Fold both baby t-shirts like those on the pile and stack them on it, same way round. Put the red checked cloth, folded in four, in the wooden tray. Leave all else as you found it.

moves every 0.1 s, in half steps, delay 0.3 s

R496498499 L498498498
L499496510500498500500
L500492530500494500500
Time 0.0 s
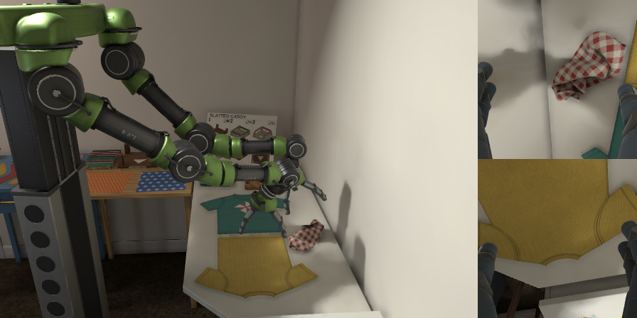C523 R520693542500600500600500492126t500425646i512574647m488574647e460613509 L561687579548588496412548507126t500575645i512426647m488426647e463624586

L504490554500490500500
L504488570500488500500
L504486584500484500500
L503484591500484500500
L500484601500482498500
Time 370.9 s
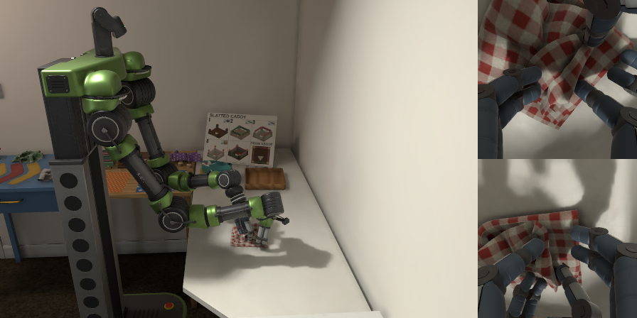C523 R521726580482597514487512402027t500477646i512522647m488522647e442680550 L506726587516599505544498410034t500526646i512475647m488475647e416687642

R498500484492498499500 L491500477488506500500
R497500482492498499500 L490500475488504500500
R497500480492498499500 L492500473488504502500
R497500480492500499500 L492500475488504502500
R497498480494500499500 L492500475490504501500
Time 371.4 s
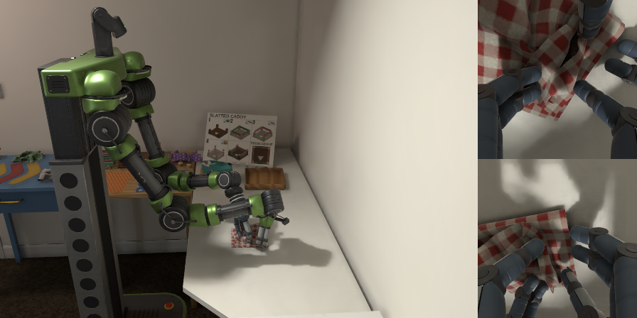C523 R521726578482598507489505401027t500477646i512522647m488522647e442680550 L505726583515599496540490409034t500526646i512475647m488475647e415687643

R497498482 L492498475492504499500
R497498480 L492498475
R497498480 L492498475
R497498480 L492500475498500500500
R497498480 L494500475
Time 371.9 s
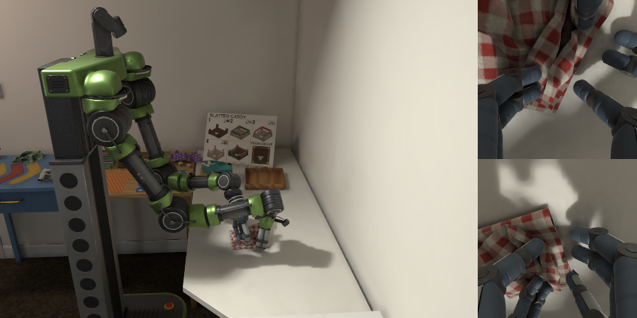C523 R520727573483598502489501401027t500477646i512522647m488522647e442680550 L503726577514598489537484409034t500526646i512475647m488475647e415687643

R497500478 L495500477498500500500
R497500478 L495498477
R497498482 L493498481
hold
R497498494 L497500494
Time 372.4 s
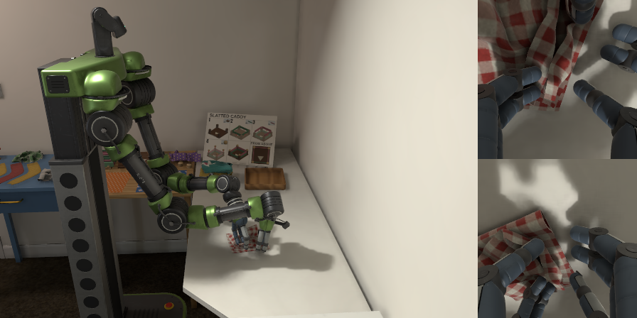C523 R520727569483599502489500401027t500477646i512522647m488522647e442681548 L503726572514598488537483409034t500526646i512475647m488475647e416687641

hold
hold
L498498500
hold
R498496500 L498496498
R500494498 L497492496
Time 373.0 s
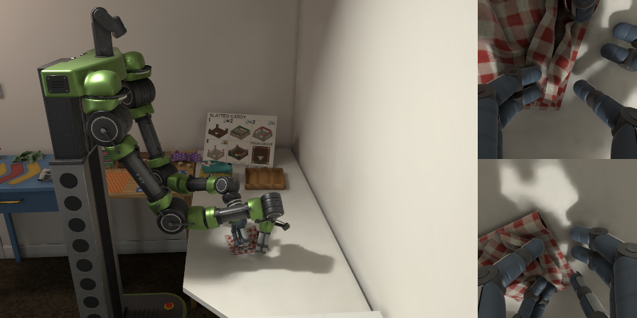C523 R520727567483598502489500401027t500477646i512522647m488522647e441681547 L502726570514598487537483409034t500526646i512475647m488475647e416687640

R499490496 L497488494
R501486494 L497484494
R501482492 L497482494498500498500
R501478490 L497478496
R500474488 L497476496500500500500
R500470488502502500500 L496472499502500500500
R502464484504504497500 L496466499504500499500
